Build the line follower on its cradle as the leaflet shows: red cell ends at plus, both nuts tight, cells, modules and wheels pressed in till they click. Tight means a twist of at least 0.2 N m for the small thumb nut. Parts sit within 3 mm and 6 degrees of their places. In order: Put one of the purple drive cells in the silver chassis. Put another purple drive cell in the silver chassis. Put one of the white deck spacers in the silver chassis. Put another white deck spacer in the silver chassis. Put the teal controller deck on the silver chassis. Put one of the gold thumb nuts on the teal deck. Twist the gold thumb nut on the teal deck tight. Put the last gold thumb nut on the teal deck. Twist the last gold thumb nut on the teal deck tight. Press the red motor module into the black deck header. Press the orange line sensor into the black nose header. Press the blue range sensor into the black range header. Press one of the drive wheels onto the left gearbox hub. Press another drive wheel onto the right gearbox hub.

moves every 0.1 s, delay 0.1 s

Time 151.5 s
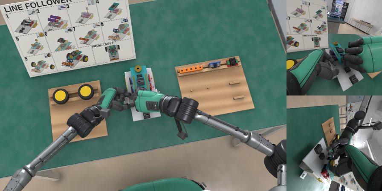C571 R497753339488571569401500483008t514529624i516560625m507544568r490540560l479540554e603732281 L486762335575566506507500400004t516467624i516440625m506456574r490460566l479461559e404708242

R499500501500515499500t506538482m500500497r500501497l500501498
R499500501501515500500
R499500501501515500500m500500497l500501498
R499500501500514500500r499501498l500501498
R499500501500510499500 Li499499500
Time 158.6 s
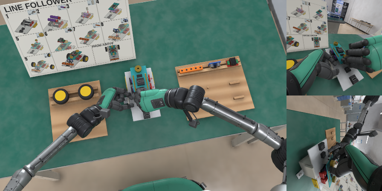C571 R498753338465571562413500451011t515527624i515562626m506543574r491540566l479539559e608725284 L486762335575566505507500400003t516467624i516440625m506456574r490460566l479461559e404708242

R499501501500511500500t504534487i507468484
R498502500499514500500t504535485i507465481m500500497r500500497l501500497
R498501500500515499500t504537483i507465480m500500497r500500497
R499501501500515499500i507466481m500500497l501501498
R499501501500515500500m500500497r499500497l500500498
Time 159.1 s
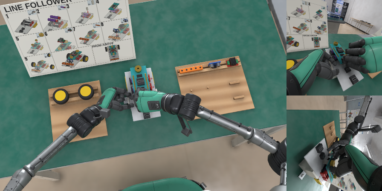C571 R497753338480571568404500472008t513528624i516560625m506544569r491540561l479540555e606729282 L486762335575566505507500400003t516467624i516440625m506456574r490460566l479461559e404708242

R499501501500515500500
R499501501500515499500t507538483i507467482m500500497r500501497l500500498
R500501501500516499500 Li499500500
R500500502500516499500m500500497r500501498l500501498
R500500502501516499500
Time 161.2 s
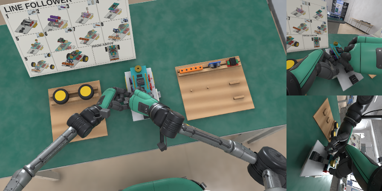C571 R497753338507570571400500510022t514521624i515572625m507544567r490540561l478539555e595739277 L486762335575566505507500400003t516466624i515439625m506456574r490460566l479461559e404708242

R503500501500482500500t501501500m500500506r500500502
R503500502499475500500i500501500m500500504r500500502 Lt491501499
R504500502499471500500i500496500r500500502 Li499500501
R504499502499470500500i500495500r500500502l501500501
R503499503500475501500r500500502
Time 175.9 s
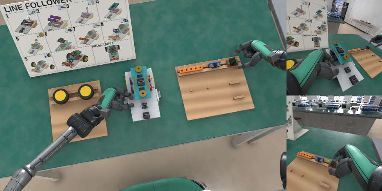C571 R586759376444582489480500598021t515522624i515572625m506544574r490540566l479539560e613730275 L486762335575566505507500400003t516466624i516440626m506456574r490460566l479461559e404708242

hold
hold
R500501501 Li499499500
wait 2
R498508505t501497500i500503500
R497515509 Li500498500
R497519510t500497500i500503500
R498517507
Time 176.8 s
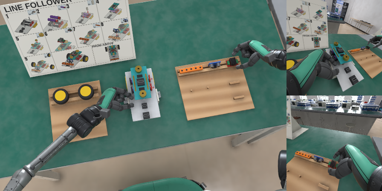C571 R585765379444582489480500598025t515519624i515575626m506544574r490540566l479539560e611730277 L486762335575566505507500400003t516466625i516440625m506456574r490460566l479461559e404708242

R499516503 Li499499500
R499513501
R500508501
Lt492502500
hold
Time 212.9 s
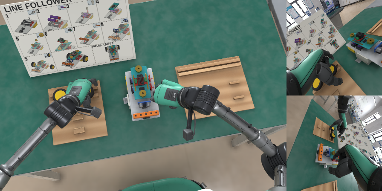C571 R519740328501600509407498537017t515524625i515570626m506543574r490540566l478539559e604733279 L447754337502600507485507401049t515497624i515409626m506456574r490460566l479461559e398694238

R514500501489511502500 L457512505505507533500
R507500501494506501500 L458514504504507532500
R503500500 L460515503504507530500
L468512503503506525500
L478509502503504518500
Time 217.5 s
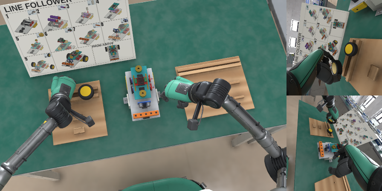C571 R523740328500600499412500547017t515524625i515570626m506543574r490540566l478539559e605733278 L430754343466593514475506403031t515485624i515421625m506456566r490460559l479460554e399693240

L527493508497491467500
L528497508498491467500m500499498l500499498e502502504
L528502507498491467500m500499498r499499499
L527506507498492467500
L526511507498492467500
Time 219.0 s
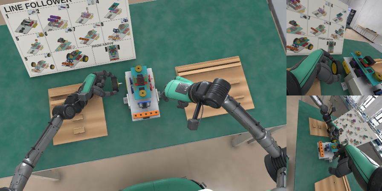C571 R523740328500600499412500547017t515524625i515570626m506543574r490540566l478539559e605733278 L470767353580558516520500402032t515485624i515421625m506455563r490458556l478458551e409716245

hold
hold
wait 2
L500500500
L502500502500501500500
L503500503500502499500
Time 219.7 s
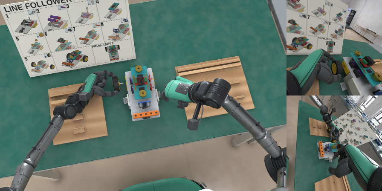C571 R523740328500600499412500547017t515524625i515570626m506543574r490540566l478539559e605733278 L471767353581557515519500402032t515485624i515421625m506455563r490458556l478458551e410717245

L505500503
L505500501
L506499501
L505499501
L506500501
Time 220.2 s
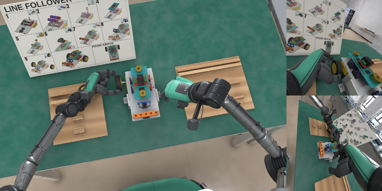C571 R523740328500600499412500547017t515524625i515570626m506543574r490540566l478539559e605733278 L473767354581557515518500402032t515485624i515421625m506455563r490458556l478458551e411718246

L506500501
L507500501
L506500501
L505500500
L503500500
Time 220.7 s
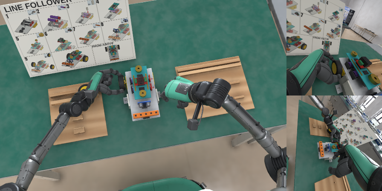C571 R523740328500600499412500547017t515524625i515570626m506543574r490540566l478539559e605733278 L476767354581557515518500402032t515485624i515421625m506455563r490458556l478458551e412717247

hold
hold
hold
L504500500t503473494i503527494r500499500
L506500501t503471493i503529493
L509500501t503470493
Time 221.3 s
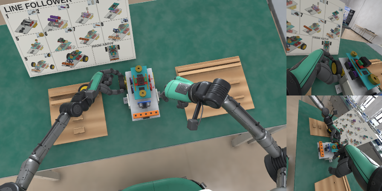C571 R522740328500600499412501547017t515524625i515570626m506543574r490540566l478539559e605733278 L476767354581557515518500402032t513485624i515422625m506455563r490457556l478458550e412717248

L510501501
L511501501
L511501501500501500500
L512501502
L513502502
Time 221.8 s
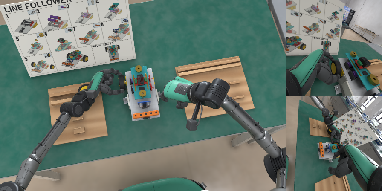C571 R522740327500600499412501547017t515524625i515570626m506543574r490540566l478539559e605733278 L477767355581557515518500402032t511486624i514422625m506455563r490457556l478458550e412716248

L513502501
L513502501
hold
L513502501
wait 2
Rt500497500i500503500 L509502500t504478497i503520497
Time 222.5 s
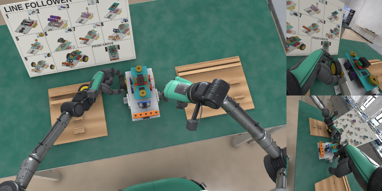C571 R522740327500600499412501547017t515524625i515570626m506543574r490540566l478539559e605733278 L477767355581557515518500402032t511486624i514422625m506455563r490457556l478458550e412716249

R500500501t500491500i500508500 L505502500t501494500i501506500
R487500503503497499500t500486500i500513500 L503502499t500501500i500499500
R470501505507494498500t500483500i500516500 L500501499t500501500i500499500
R451502509511490498500t500487500i500513500 L489497497t500501500i500498500
R439503511514488498500 L475492494t500502500i500499500
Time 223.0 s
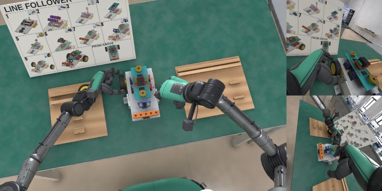C571 R515740329502600505409499542042t515508625i515586626m506543574r490540566l478539559e598733282 L477767355581557514517500402036t511488624i514420625m506455563r490457556l478458550e412717247

R433505513516486497500 L460484487500499502500t501505500i500495500m500501502r500501502l500501501
R431508513516486497500 L452478480499498503500t502507500i500492500m500501506r500503503l500501503
R432513513516485497500 L448473472498497505500t503505500i501494500m500502507r500503504l501502506
R433517512516485498500 L449473466498496507500m500501507r500501506l501501503e471463461
R435520512517486498500 L450472464498496508500t502501500m500500505r500500505l501502503
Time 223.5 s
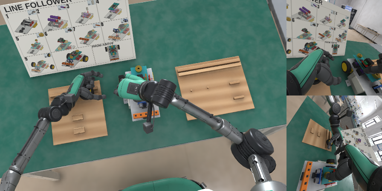C571 R481744337503595530402497518049t515503625i515591626m506543574r490540566l478539559e573730291 L455758345577561516521499402045t513495624i514412625m506457569r490460560l478460555e400706232

R436523512516486498500 L450474463497496508500t501500500l501502503
R439525512515487498500 L449476463497496508500m500499502r500500502
R445526511514488499500e462483502 L447479462497495508500r500500502l500500502
R459521508511491500500e473481505 L447483461497495508500
R474513506508494500500e483482506 L448485462497496508500
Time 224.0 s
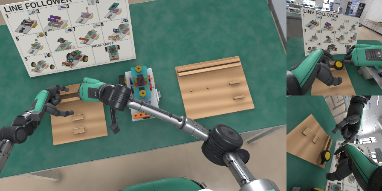C571 R450756343498585553400500496049t515503625i515591626m506543574r490540566l478539559e553722292 L428746326566573520530499405046t515495624i515412625m506456574r490460565l479462559e393688210

R486507503504496501500e491489504 L451487464497496508500l500499501
R494503502e497493503 L455489467498496507500
R499502501e500497502 L465493475498497506500
L476495483499498504500
L488498492
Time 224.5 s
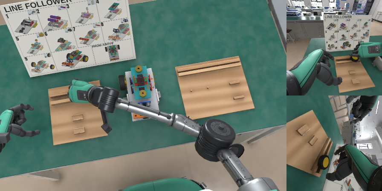C571 R445759345495582557400500491049t515503625i515591626m506543574r490540566l478539559e550719293 L406741310554581521537500407046t515495624i515412625m506456574r490460566l478461560e395677197

hold
L500500500
hold
hold
R500508500e500498501
R500516500e500496503
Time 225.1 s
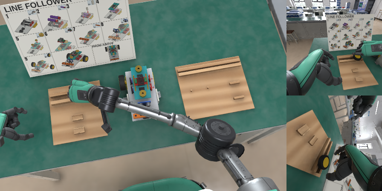C571 R445760345495582557400500491049t515503625i515591626m506543574r490540566l478539559e550719293 L405741309554581521537500407046t515495624i515412625m506456574r490460566l479461560e395676196

R500520501e499495503
R500518500e499495503
R500514500e499496502
R500511500e499498501
R500507500e499499500
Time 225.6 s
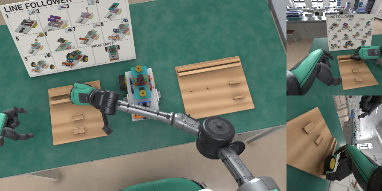C571 R445768345495582557400500491049t515503625i515591626m506543574r490540566l478539559e550716295 L405741309554581521537500407046t515495624i515412625m506456574r490460566l479461560e395676196

hold
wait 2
Rt500504500i500497500
hold
Rt500504500i500497500
Rt500504500i500496500
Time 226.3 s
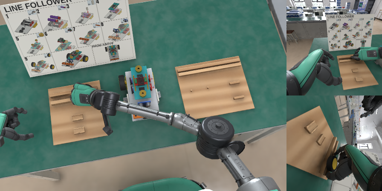C571 R444769345495582557400500491044t515507625i515588626m506543574r490540566l478539559e550716295 L405741309554581521537500407046t515495624i515412625m506456574r490460566l479461560e395676196

hold
Rt500503500i500496500
Rt500503500i499496500
Rt500503500i499496500
Rt500503500i500496500
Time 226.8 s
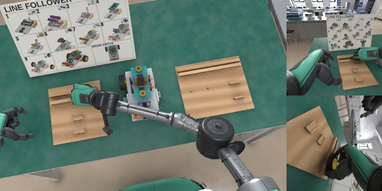C571 R445769345495582557400500491036t515511625i515582626m506543574r490540566l478539559e550716295 L405741309554581521537500407046t515495624i515412625m506456574r490460566l479461560e395676196

Rt500503500i500495500
Rt500499500i501500500
Rt501506499i501493499m500500499r500500499
Rt501514498i501487498m500500497r500500497l501500498
Rt501519497i501482497
R500492500m500500497r500500497l501501497
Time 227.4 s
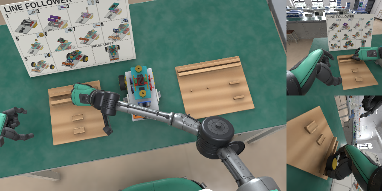C571 R445769345495582557400500491033t515513624i515579625m506543572r490540564l479539558e550716295 L405741309554581521537500407046t515495624i515412625m506456574r490460566l479461560e395676196

R500478500t501520497i502480496m500500497r500500497e504488508
R506464502497503502500m500500497r500500497l500500498
R516455505492507506500m500500497r500500497l500500498
R528456507485512511500
R537462509481516515500m500500497r500501497l500501498
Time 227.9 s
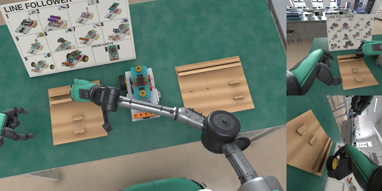C571 R448754346493585552400494497032t515514624i514578625m506543568r490540560l479540554e558712300 L404741309554581521537500407046t515495624i515412625m506456574r490460566l479461560e395676196

R542470510479519516500
R544474511478519517500m500500497l500501498
R546476511478519517500e545507498
R549479511477519517500m500501498r500501499
R552482512477519517500
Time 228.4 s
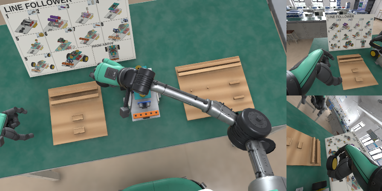C571 R471739350476595519412471538032t515514624i514578625m506544564r490541557l478542552e581716300 L405741309554581521537500407046t515495624i515412625m506456574r490460566l479461560e395676196

R555486512477519517500
R557490513478519516500m500501499r499501499l500500499
R560494513478519516500
R562497514478519517500
R565499513478519517500e545501474
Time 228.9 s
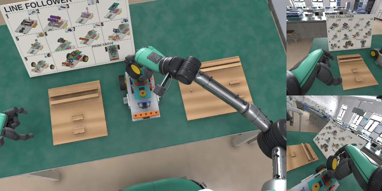C571 R499734355451587495440471575033t515514624i514578625m506545562r490542556l478542551e604720291 L405741309554581521537500407046t515495624i515412625m506456574r490460566l479461560e396676196

R564504513478519517500
R561512513478519517500
R546529510479517516500
R527549508482515514500
R508563505486512511500
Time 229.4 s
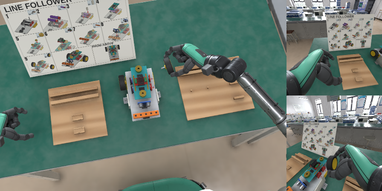C571 R524744361426566485473490596033t515514624i514578625m506545562r490542556l478542551e618723278 L405741309554581521537500407046t515495624i515412625m506456574r490460566l479461560e395676196

R496566502490509507500
R489552500493506505500
R485533498
R486515498499502501500
R491506498
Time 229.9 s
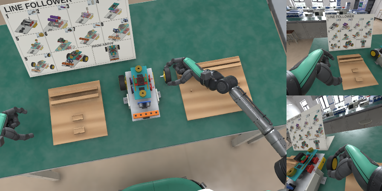C571 R519766362419557486482500598033t515514624i514578625m506545562r490542556l478542551e611733275 L405741309554581521537500407046t515495624i515412625m506456574r490460566l479461560e395676196

hold
hold
hold
hold
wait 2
R499499501500499500500
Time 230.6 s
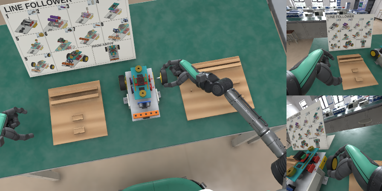C571 R518766361419557486483500599033t515514624i514578625m506545562r490542556l478542551e610733275 L405741309554581521537500407046t515495624i515412625m506456574r490460566l479461560e395676196

R497499502499498501500
R495499502499498502500
R494499501
R494500499
R495500499
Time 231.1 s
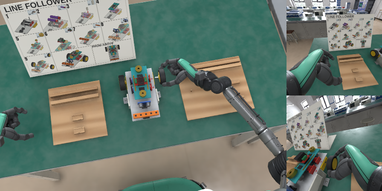C571 R516766362419556484481500598033t515514624i514578625m506545562r490542556l478542551e608733276 L405741309554581521537500407046t515495624i515412625m506456574r490460566l479461560e395676196

R495500498
R494500499
R493499499
R494499499
R495499499
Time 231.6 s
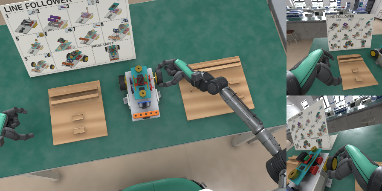C571 R513766361419556484481500598033t515514624i514578625m506545562r490542556l478542551e607734276 L405741309554581521537500407046t515495624i515412625m506456574r490460566l479461560e395676196

R496500499
R497500499
hold
hold
Rt502521497i503480497r500501500
R497500499t502529494i504472493
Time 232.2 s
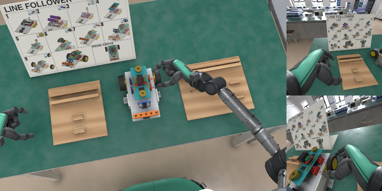C571 R512766361419556484481500598033t515514624i515578625m506545562r490543556l478542551e606734276 L405741309554581521537500407046t515495624i515412625m506456574r490460566l479461560e396676196

R494500499i504471493
R492500499t502529494
R492500498t504529494i503470493
R491500497
R491500496
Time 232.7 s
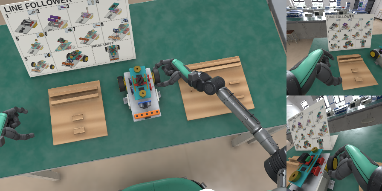C571 R511766361419556484481500598032t512514624i514578625m506545562r490543556l478542551e605734277 L405741309554581521537500407046t515495624i515412625m506456574r490460566l479461560e396676196

R490501496t507529494
R489501496
R489501496
R488501496
Rt509529494i504471493
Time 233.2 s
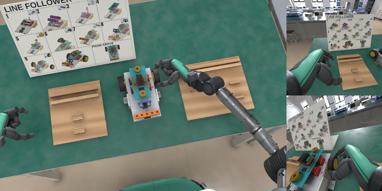C571 R510765361419556484481500598032t511515624i513578625m506545562r490543556l478542551e605734277 L405741309554581521537500407046t515495624i515412625m506456574r490460566l479461560e396676196

Rt506529494
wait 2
R493502496t504519497i503480497
R497502497t501505500i501495500
R498502497t500499500i500501500
R501501498t500498500i500501500
R512497500t500498500i500501500
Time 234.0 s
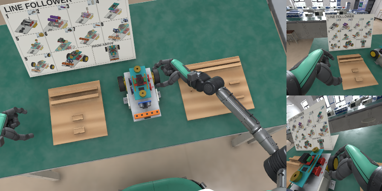C571 R510765361419556484480500598036t510513624i513582625m506545562r490543556l478542551e605734277 L404741309554581521537500407046t515495624i515412625m506456574r490460566l479461560e395676196

R525491502t500497500i500501500
R539481499501500498500t502494500i501505500m500499503r500499502l500499501
R545472491501500495500t503493500i501506500m500499506r501497503l501497503
R547464482501500493500t504495500i501505500r500499505l501498505
R544461473501500491500i501502500m500500506r500499504
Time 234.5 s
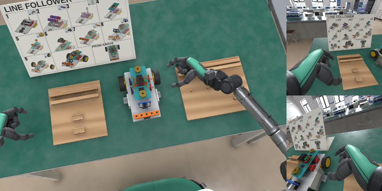C571 R528755358422561485481500598045t512506624i514588625m506544567r490541559l478539554e620727272 L405741309554581521537500407046t515495624i515412625m506456574r490460566l479461560e395676196

R544461468502500489500t502499500m500500506
R544463467502500488500r500500502l500501503
R543467468501500489500m500500503r500500502
R539472470501499490500r500500502l500500502
R529479477501499492500r500500502
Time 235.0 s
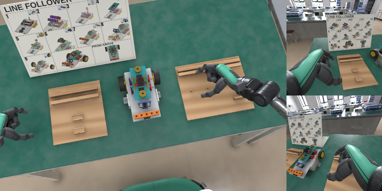C571 R553738341436576489483500598046t514505624i515588625m506544574r490541564l478540558e642699259 L405741309554581521537500407046t515495624i515412625m506456574r490460566l479461560e395676196

R519486484500499495500r500500502l501500501
R509493492r500500502l501500501
R503497498500499499500
hold
hold
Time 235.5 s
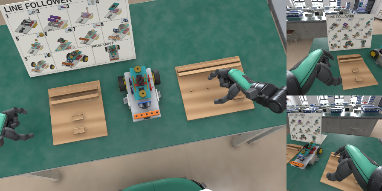C571 R556736338439578489482500598046t514505624i515588625m506544574r490541566l479539559e645686256 L405741309554581521537500407046t515495624i515412625m506456574r490460566l479461560e395676196

hold
hold
hold
hold
hold
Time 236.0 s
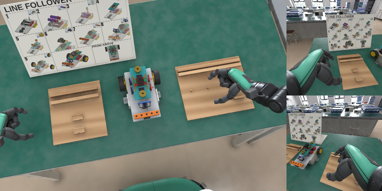C571 R556736338439578489482500598046t514505624i515588625m506544574r490541566l479539559e645686256 L405741309554581521537500407046t515495624i515412625m506456574r490460566l479461560e395676196

hold
hold
hold
hold
hold
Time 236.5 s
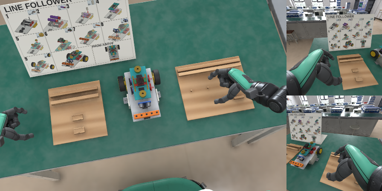C571 R556736338439578489482500598046t514505624i515588625m506544574r490541566l479539559e645686256 L405741309554581521537500407046t515495624i515412625m506456574r490460566l479461560e395676196

done
